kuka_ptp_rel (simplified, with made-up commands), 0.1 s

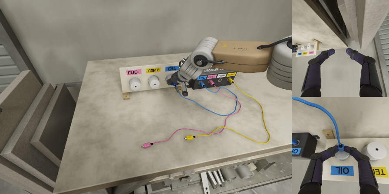R joints 100 25 -112 69 -50 -18 51, 648 -281 81, 66 -8 -75, 12 99 0, 8, tips 0 -10 144, 0 14 145. L joints 109 81 -86 125 -61 -6 25, 455 362 209, 71 -27 -65, 35 94 -1, 29, tips 0 23 146, 0 -22 147. Torso joints 545. Base. Head -11 40. Camera 97 -15 489, 75 -15 -64, -20 -98 0

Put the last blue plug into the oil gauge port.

R: PTP_REL {A1 -0.16, A2 -0.47, A3 -0.01, A4 -1.02, A5 0.16, A6 0.40, A7 -0.37}
R: GRIP(0.0)
L: GRIP(29.1)
